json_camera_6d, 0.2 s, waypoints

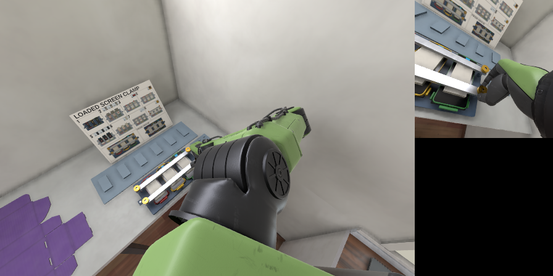R -52 104 804, 2 61 79, -53 -67 52, 9, tips 15 31 124, 16 65 125, 6 44 66, -10 41 58. Base. Head -68 53. Camera 769, 0 -61 -79
{"arm": {"position": [-0.052, 0.104, 0.804], "rotation": [-0.849, 0.428, -0.309, -0.527, -0.669, 0.524], "gripper": 0.009, "thumb": [0.015, 0.031, 0.124], "index": [0.016, 0.065, 0.125], "middle": [0.006, 0.044, 0.066], "ring": [-0.010, 0.041, 0.058]}, "base": [0.000, 0.000, 0.000], "head": [-1.191, 0.918]}

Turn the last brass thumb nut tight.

{"arm": {"position": [-0.051, 0.104, 0.805], "rotation": [-0.892, 0.363, -0.268, -0.451, -0.706, 0.546], "gripper": 0.000, "thumb": [0.020, 0.066, 0.108], "index": [0.022, 0.032, 0.109], "middle": [0.006, 0.044, 0.064], "ring": [-0.010, 0.041, 0.056]}, "base": [0.000, 0.000, 0.000], "head": [-1.188, 0.918]}
